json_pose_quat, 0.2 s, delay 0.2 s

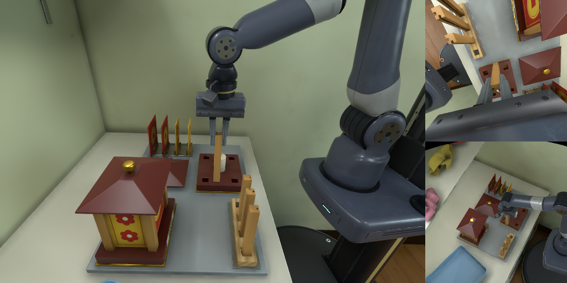R 466 -21 203, 0 0 -100, 99 -15 0, 17. Base. Camera 563 449 477, -15 -85 -50, -99 15 4
{"arm": {"position": [0.466, -0.021, 0.203], "rotation": [0.003, -0.760, -0.650, 0.000], "gripper": 0.017}, "base": [0.000, 0.000, 0.000]}

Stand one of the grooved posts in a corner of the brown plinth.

{"arm": {"position": [0.493, -0.058, 0.185], "rotation": [-0.001, -0.760, -0.650, 0.000], "gripper": 0.000}}
